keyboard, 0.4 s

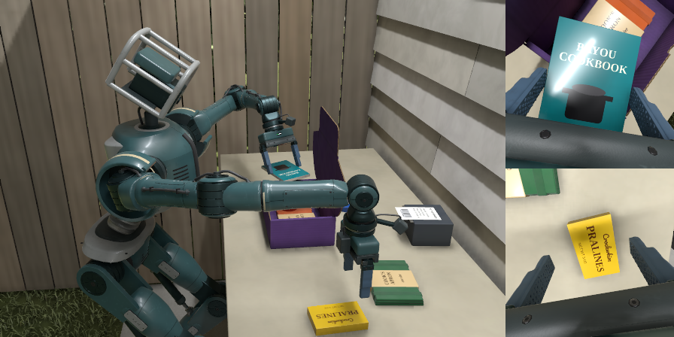R 220 636 877, 1 100 -1, 15 -1 -99, 92. L 95 605 1444, 25 88 -41, -87 1 -49, 99. Base. Camera 1547, -1 39 92, 100 1 0

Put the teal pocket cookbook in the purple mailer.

L> d19 s93 e13 x10
